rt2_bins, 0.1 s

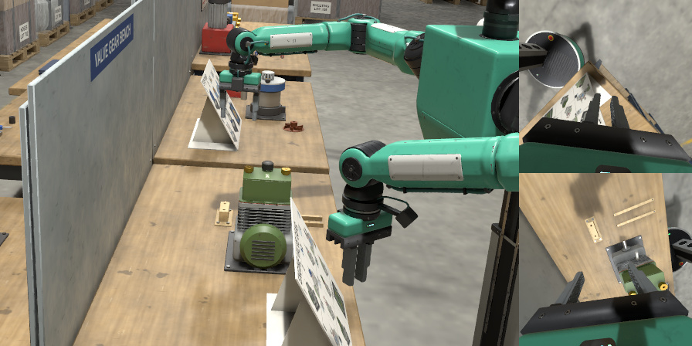R 470 -609 352, -1 1 -100, -91 41 1, 80. L 452 322 320, -1 0 -100, 92 39 -1, 19. Base. Camera 924 1454 933, -23 -91 -34, -97 23 6

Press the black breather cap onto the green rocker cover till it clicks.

0 128 128 128 128 128 128 69 128 128 128 128 128 128 211 128 128 128
